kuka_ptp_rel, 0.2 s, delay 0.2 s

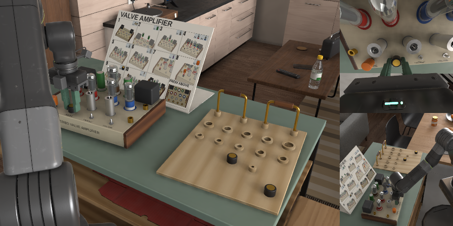R joints -102 44 79 0 58 43, 14 541 79, 0 0 -100, 85 -52 0, 26. Torso joints 431. Base. Camera 233 -451 610, 7 87 -49, 100 -8 1

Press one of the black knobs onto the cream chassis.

PTP_REL {A1 0.00, A2 0.08, A3 -0.12, A4 0.01, A5 0.08, A6 0.00}
GRIP(0.2)
